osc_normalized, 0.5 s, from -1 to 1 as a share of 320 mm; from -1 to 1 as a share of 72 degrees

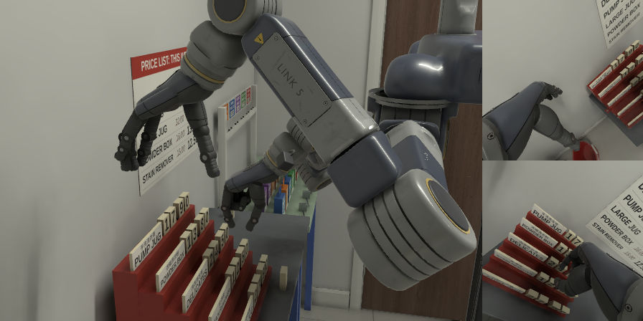R 386 150 206, 7 3 -100, 98 16 7, 11, tips 15 29 124, 15 65 126, 6 45 71, -10 40 64, -22 40 58. L 373 418 411, 0 0 -100, -100 0 0, 96, tips 15 12 123, 21 -106 124, 4 -106 125, -13 -107 122, -28 -104 102. Base. Camera 44 961 610, 37 -88 -30, -92 -39 0

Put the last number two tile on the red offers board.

[-0.159, -0.029, 0.010, -0.014, 0.046, 0.001, 0.77, 0.000, 0.000, 0.000, 0.000, 0.000, 0.000, 0.001, -0.001, 0.004, 0.000, 0.000, 0.003, 0.000, 0.000, 0.000, 0.000, 0.000, 0.000, 0.000, 0.000, 0.000, -1.00, 0.000, 0.000, 0.000, 0.000, 0.000, 0.000, 0.000, 0.000, 0.000, 0.000, 0.000, 0.000, 0.000, 0.000, 0.000, 0.000, 0.000, 0.000]
